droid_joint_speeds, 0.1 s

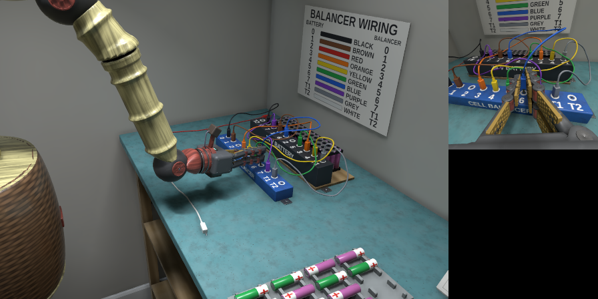R joints 14 15 83 65 152 63 8, 729 -59 81, 96 18 -19, 19 -98 0, 10. Torso joints 297. Base. Camera 239 -877 576, 38 80 -45, 90 -43 0

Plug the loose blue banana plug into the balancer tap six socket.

[0.00, 0.07, 0.01, -0.04, 0.01, 0.03, -0.02, 1.00, 0.000, 0.000, 0.000, 0.00]
